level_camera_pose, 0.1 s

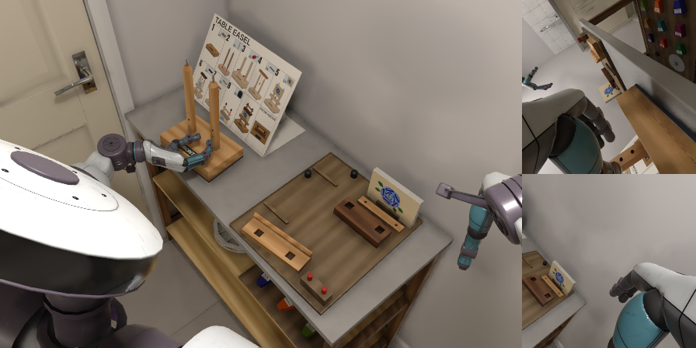R 381 707 474, 0 100 0, 52 0 86, 119, tips 21 -14 152, 30 130 154, 6 130 155. L -179 1022 995, 71 5 70, -70 -4 71, 32, tips 21 -32 153, 30 -84 154, 6 -84 154. Base. Camera 1129, 0 76 65, 100 0 0
R595677368500600500552500586119t500500500i500500500m500500500 L455756499571505570430496571032t500500500i500500500m500500500 B500500500

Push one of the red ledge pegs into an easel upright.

R595677369500600500552500586119 L455756498571505570430496571032
